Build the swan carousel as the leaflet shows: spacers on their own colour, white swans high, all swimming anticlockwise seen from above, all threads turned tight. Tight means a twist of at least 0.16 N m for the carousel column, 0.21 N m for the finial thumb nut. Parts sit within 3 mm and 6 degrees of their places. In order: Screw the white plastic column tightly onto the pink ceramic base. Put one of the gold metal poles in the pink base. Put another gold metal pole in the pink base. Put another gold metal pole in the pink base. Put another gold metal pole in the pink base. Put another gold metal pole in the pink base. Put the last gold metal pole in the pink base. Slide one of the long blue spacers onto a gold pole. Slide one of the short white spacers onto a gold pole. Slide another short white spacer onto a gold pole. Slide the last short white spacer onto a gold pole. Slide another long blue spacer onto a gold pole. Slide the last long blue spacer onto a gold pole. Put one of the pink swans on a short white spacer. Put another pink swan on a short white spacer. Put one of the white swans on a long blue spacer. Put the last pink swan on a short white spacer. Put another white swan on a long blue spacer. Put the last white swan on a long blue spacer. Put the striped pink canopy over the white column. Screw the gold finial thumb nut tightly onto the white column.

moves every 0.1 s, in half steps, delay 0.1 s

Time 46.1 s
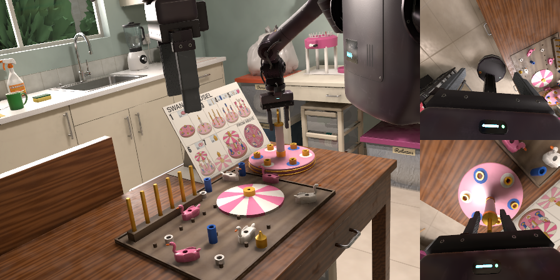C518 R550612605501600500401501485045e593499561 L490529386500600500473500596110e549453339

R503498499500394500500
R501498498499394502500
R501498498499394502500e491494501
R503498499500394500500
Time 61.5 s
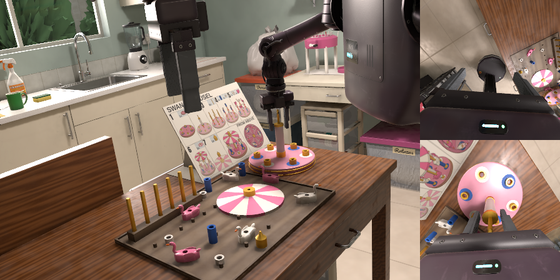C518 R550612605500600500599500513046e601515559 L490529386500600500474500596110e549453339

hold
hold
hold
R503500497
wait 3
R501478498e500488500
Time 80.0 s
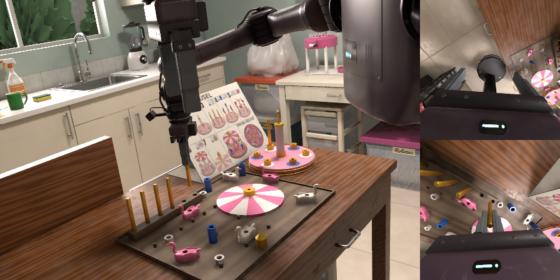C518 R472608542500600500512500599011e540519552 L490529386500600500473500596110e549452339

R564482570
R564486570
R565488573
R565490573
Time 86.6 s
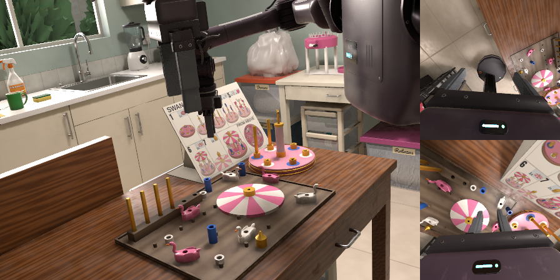C518 R489598562500600500512500599032e560512561 L490529386500600500473500596110e549452339

R438512420
R438512420
R436514419
R436516419e420502453
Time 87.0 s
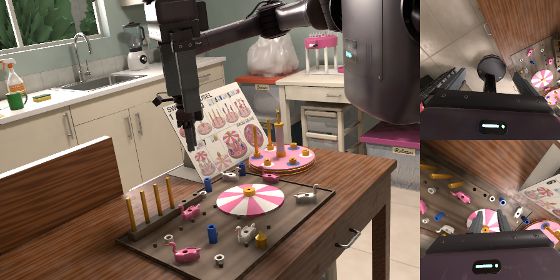C518 R472601543500600500511500599032e541517553 L490529386500600500473500596110e549452339

R439516422e424494448
R448512437e436500451
R463516450
R476514468
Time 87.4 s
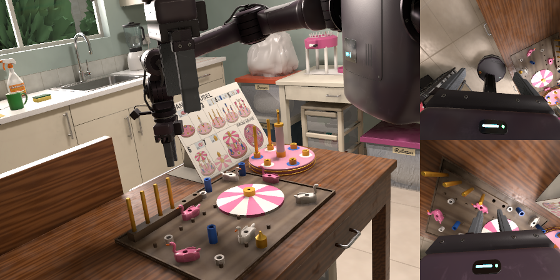C518 R460605529500600500511500599032e529516545 L489529386500600500473500596110e549452339

R490514483
R499514493
R503512499
hold
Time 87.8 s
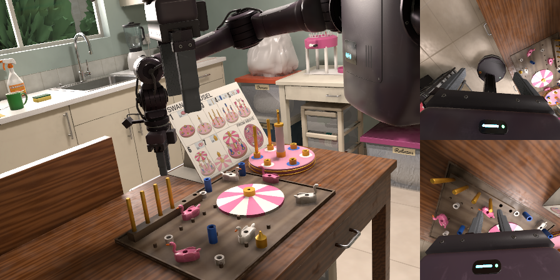C518 R456609524500600500512500599032e525518541 L490529386500600500474500596110e549453339

R503500497
hold
hold
R503506499
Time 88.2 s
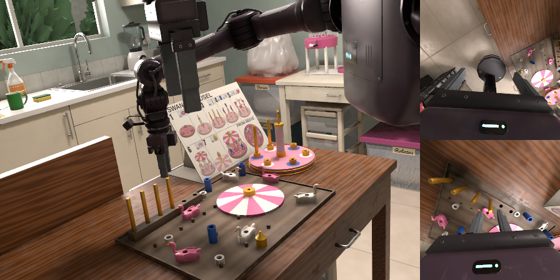C518 R457610524500600500511500599032e525518541 L490529386500600500474500596110e549453339

R503516499
R503532499
R503546499
R503548497
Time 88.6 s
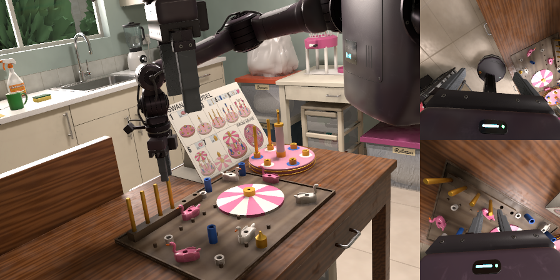C518 R457614524500600500512500599032e524520540 L490529386500600500473500596110e549453339

R503540497
R503524499
R503512499
hold
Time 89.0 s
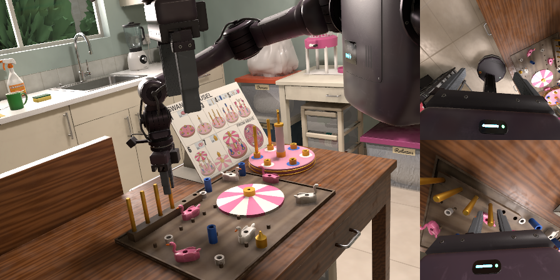C518 R457623524500600500511500599032e523524537 L490529386500600500474500596110e549453339

hold
hold
R503496499500500500468
hold
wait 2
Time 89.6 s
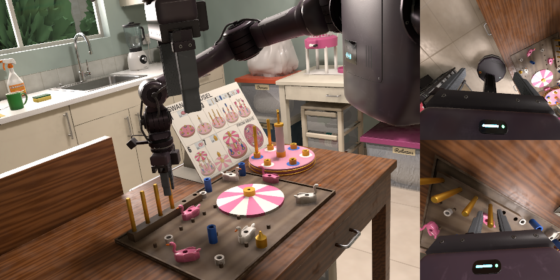C518 R457624524500600500511500599032e523524537 L490529386500600500473500596110e549453339

hold
hold
hold
hold
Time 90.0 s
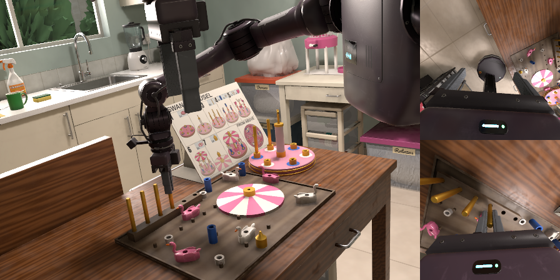C518 R457624524500600500511500599011e523524537 L490529386500600500473500596110e549453339

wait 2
R503484497
R503470497
R503456499
R507450503
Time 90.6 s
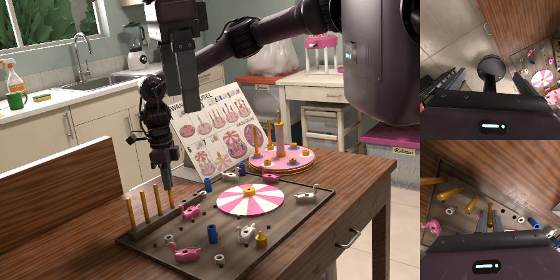C518 R457620524500600500511500599011e524523538 L490529386500600500474500596110e549453339

R520452515
R536458528
R555466545500498500500
R571470558e561476550
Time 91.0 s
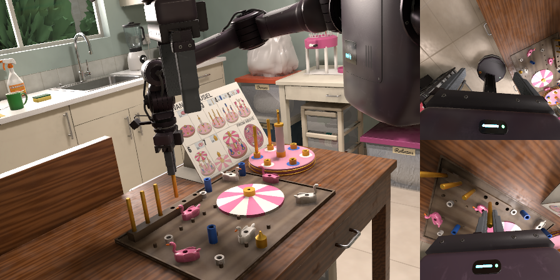C518 R462610529499600500511500599011e529519544 L490529386500600500473500596110e549453339

R580476562500498500500
R584480564500496500500
R585484562
R584486559499498497500
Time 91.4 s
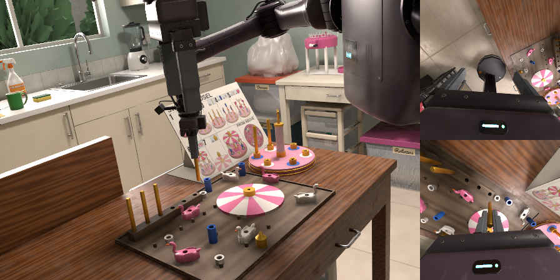C518 R480605543499600500509500600011e547514556 L490529387500600500474500596110e549452339

R584490557499498497500
R586492558500498500500
R589492557500496500500
R590494555
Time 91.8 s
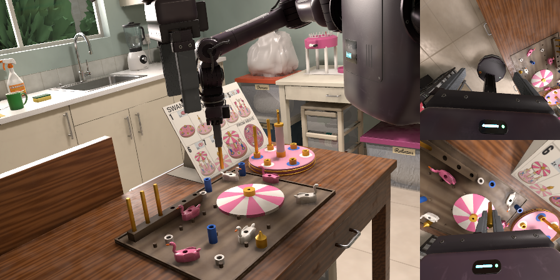C518 R499603557500600500507500600011e566510562 L490529386500600500473500596110e549453339

R589496553500498500500
R589496551e574486499
R591498551500498500500
R591500551500496500500
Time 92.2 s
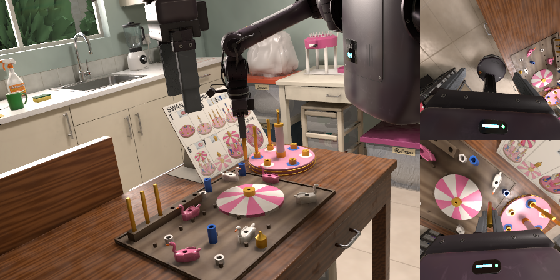C518 R518603569500600499505501600011e584506563 L490529386500600500474500596110e549452339

R591502551
R592502550502498501500
R592502550502496501500e558486481
R590502553
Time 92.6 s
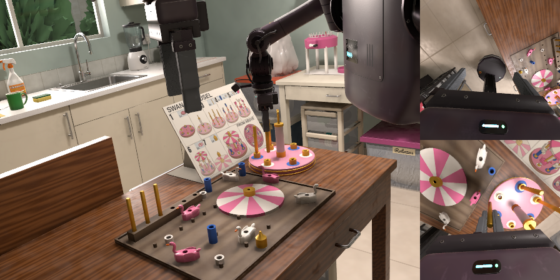C518 R539604580500600500503500600011e600501559 L490529386500600500474500596110e549452339

R584502557500498500500
R583504561501498498500
R574506570501498498500
R562506580500498500500
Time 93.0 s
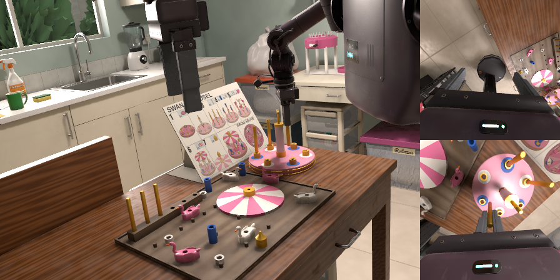C518 R558605594500600500501500600011e608498555 L490529386500600500473500596110e549453339

R543506588500498500500
R523506590502496501500e452520521
R508508579
R497508564
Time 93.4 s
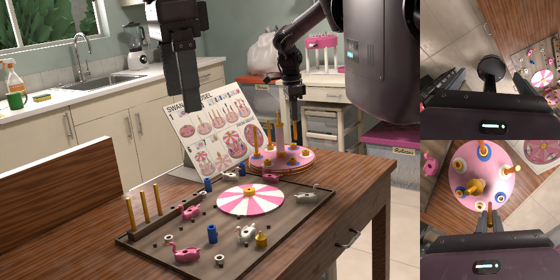C518 R566607614500600499498501600011e602499558 L490529387500600500474500596110e549453339

R494508539
R497508516
R503510503
R503510499
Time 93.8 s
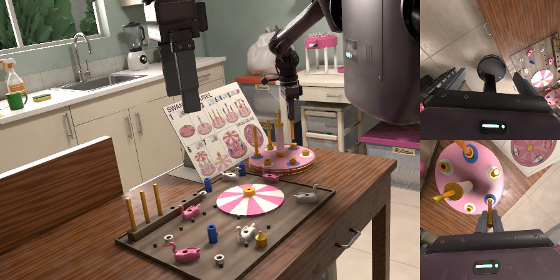C518 R564610621500600500498500600011e593503561 L489529386500600500473500596110e549453339

R503506499
R501502498500498500500
hold
hold
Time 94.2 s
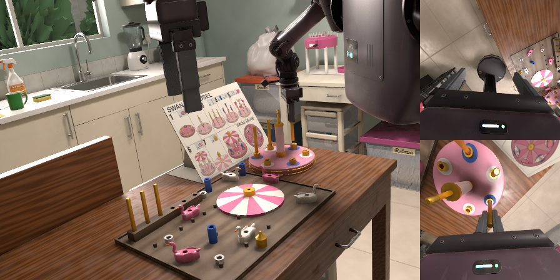C518 R565611622500600500498500600011e592503561 L490529386500600500473500596110e549453339

hold
R503502497
R503506499
R503508499
R503508499
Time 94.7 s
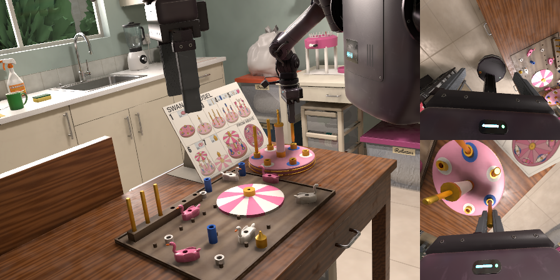C518 R565612622500600500497500600011e591504561 L490529386500600500473500596110e549453339

R503508499
R503508499
R503508497
R502508496
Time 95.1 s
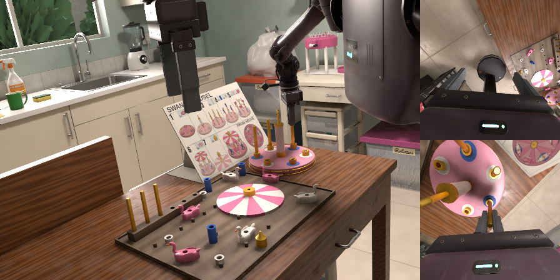C518 R565615622500600500498500600011e590505562 L490529386500600500474500596110e549453339

R501510498
R503510499
R503508499
R503508499
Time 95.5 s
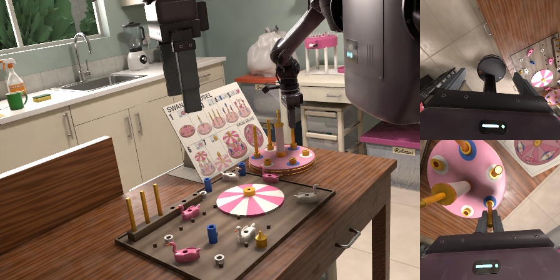C518 R565617622500600499498501600011e589506562 L490529386500600500473500596110e549453339

R503506499
hold
hold
R503498499502500501521
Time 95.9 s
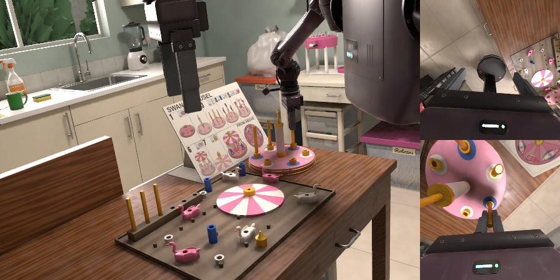C518 R565619622500600499497501600011e588506562 L490529386500600500473500596110e549453339

hold
hold
hold
hold
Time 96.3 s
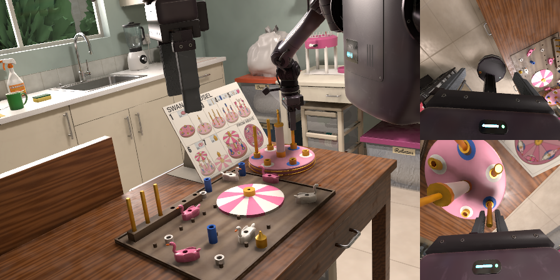C518 R565619622499600500498500600029e588506562 L490529386500600500474500596110e549453339

hold
R502498496
hold
hold
R501478498
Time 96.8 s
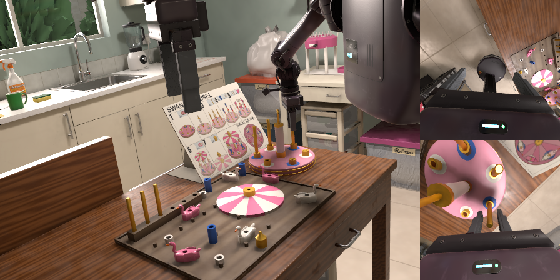C518 R565619622499600500498500600032e588506562 L490529386500600500473500596110e549453339

R501458498
R503442499
R498432499
R480434502
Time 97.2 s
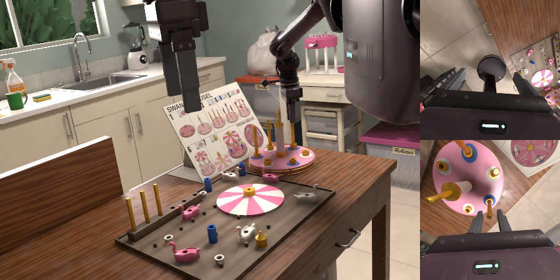C518 R564609622499600500498500600032e592503561 L490529386500600500473500596110e549453339

R459444504498500499500
R431456504
R410466497
R405474479
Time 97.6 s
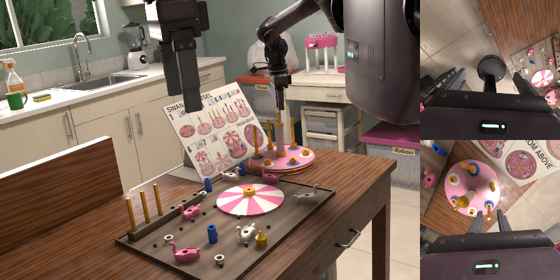C518 R553597623500600500497500600032e589501562 L490529386500600500473500596110e549453339

R409480459
R418484442
R426488430
R432492424e495512502
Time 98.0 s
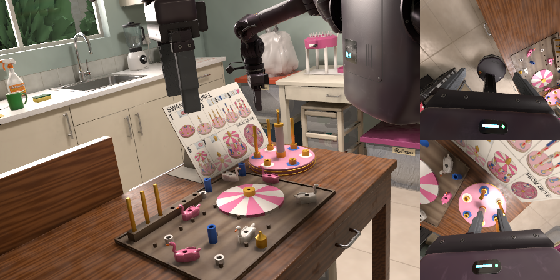C518 R530593612500600500497500600032e582503563 L490529386500600500473500596110e549453339

R435498418
R437500417
R441502414
R441504412
